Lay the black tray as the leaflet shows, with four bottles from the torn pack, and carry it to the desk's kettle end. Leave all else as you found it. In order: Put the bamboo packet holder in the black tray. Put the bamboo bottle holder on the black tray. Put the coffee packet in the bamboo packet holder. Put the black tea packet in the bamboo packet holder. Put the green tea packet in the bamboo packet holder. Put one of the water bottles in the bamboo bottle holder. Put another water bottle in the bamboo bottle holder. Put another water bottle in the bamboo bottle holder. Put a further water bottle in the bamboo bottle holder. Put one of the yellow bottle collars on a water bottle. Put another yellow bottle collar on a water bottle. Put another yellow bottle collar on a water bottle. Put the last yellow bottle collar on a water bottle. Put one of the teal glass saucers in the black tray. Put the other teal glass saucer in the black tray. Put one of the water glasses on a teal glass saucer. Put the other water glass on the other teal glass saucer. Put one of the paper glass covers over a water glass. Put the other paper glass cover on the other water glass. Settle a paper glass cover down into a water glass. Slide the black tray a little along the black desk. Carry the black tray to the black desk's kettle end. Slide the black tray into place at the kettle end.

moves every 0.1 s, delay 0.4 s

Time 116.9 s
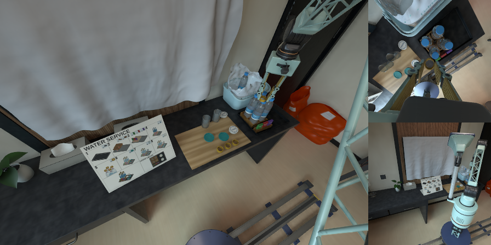C550 R621636427499600498593500463037e590488334

R515515524
R506516510
R501511502
hold
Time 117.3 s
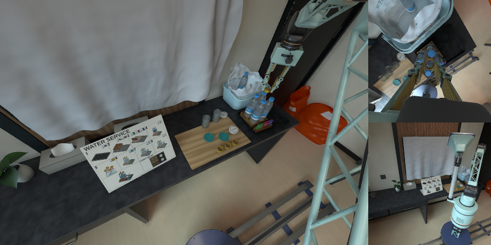C550 R633636445499600498593500463037e597504345

R500502501
hold
hold
hold
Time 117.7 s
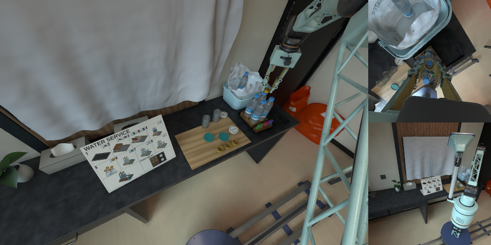C550 R634640448500600499593500463037e598508347

R500504500
R499509501
R499517501
R499521500
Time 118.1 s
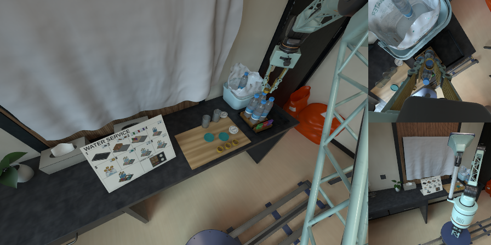C550 R634640448500600500593500463037e598507347

R500518500
R500511500501500500511
hold
hold
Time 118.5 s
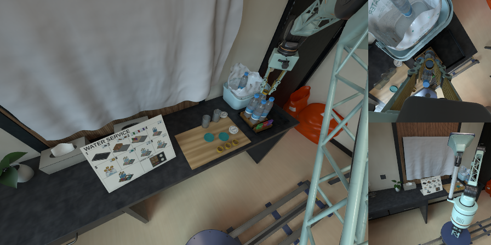C550 R634647448500600500593500463037e598510349

R500500500
hold
hold
hold
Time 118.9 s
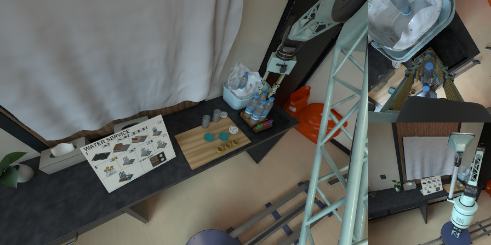C550 R634649448500600500593500463048e599511349

R500494500
R499486499
R496473495
R490467488499500500504
R480473474
R471488463
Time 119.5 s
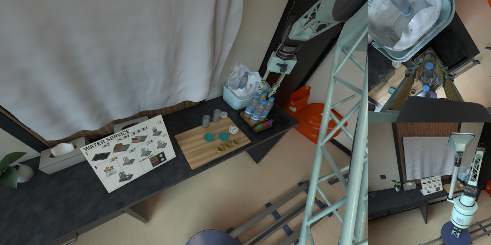C550 R634647448500600501593500463048e598509348

R467498456
R467503456
R466508456
R466512457
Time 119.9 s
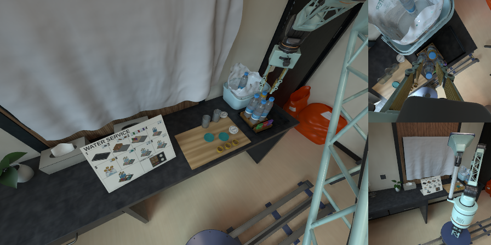C550 R626637438500600501593500463048e593496340

R467515457
R468518458
R469521459
R470525460
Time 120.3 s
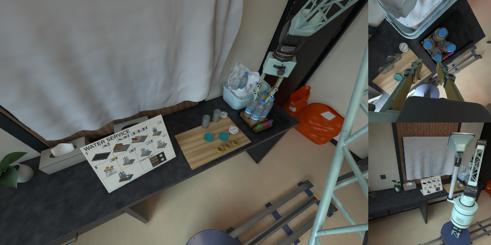C550 R612640420501600501593500463052e585483329

R471528462
R471530463
R473533465
R476537468499500501500
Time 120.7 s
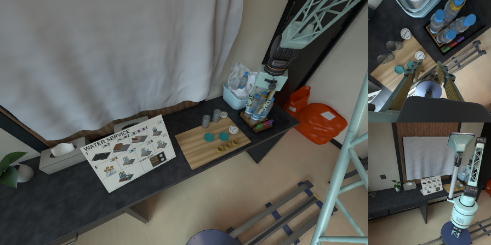C550 R599649402501600501593500463052e579477325

R480543474
R485547480
R490548487
R495544493
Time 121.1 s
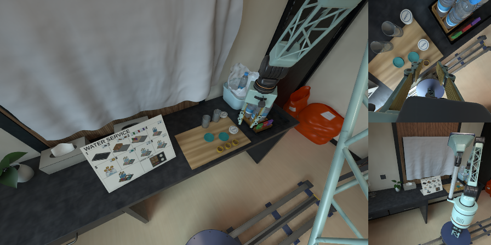C550 R588663388501600501593500463052e575478327

R498532498
R500520500
R500509500
hold
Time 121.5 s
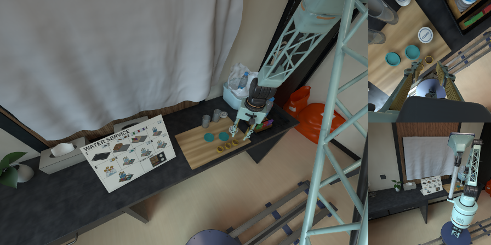C550 R583683381500600500593500462052e575489338

R500500500
hold
hold
hold
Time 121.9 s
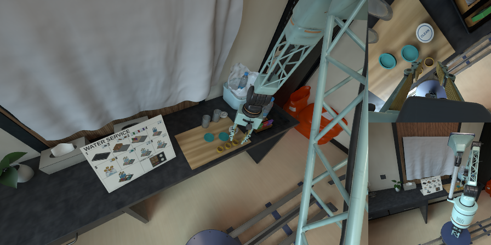C550 R583688381500600500593500463052e576493342

R499506500
R499513500
R499518501
R499516500
R499509501
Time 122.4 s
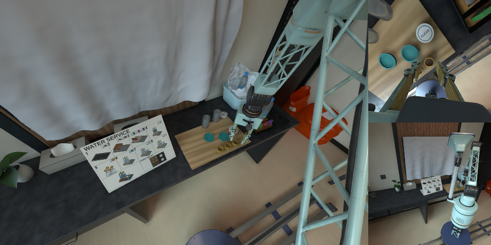C550 R583689381500600500593500463052e576494342

R500503500
hold
R500500500500500500485
R500500500
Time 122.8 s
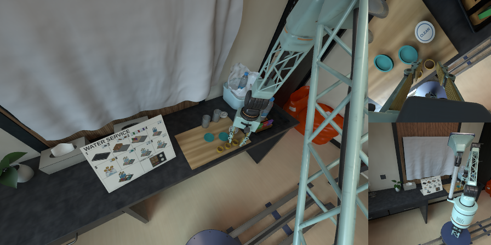C550 R583695381500600500593500463052e576498346

hold
hold
hold
hold
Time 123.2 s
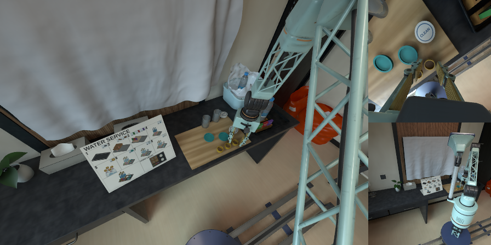C550 R583695382500600500593500463047e576498346

hold
R500493500
R500484500
R501470501
R503459504
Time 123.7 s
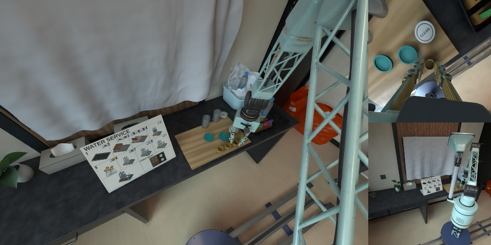C550 R583695381500600500593500463037e576498346

R509451507
R515449513
R521452519
R526456524
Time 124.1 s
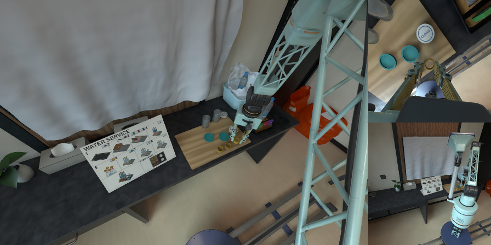C550 R583684382500600500593500463037e575490339

R531460527
R534463529
R536466531
R537468532
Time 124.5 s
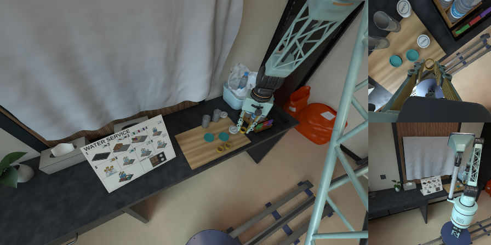C550 R591663389500600500593500463037e577479328

R538472533
R539475535
R541479536
R542483537
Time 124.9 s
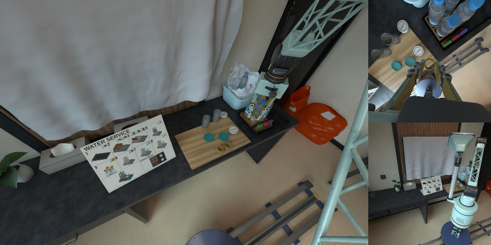C550 R606648402499600499593500463037e583478325

R543487538
R542491537
R539498535
R534504530
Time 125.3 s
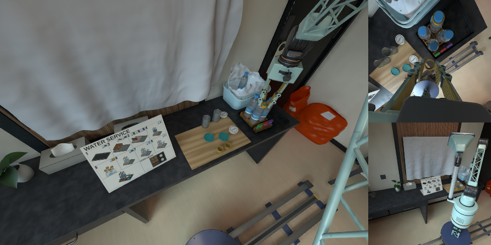C550 R622639417499600499593501463037e591484328

R522511519
R509514508
R502511502
R500506500
